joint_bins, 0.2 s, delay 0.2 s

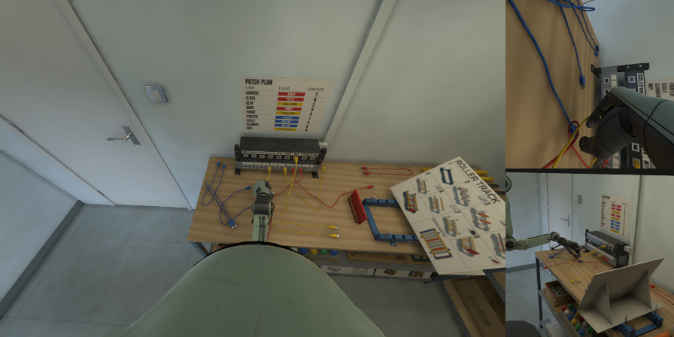R joints 3 -4 102 -4 -44 -53, 616 -66 53, 41 -56 -72, 81 59 0, 10, tips 20 35 148, 21 76 150, 8 52 89, -13 48 79. Torso joints 764. Base. Head 2 51. Camera 106 3 888, 63 3 -78, 4 -100 0

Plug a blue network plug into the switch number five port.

129 130 119 132 136 123 8 128 126 129 128 130 129 128 128 129 128 128 128 128 128 128 128 128 128
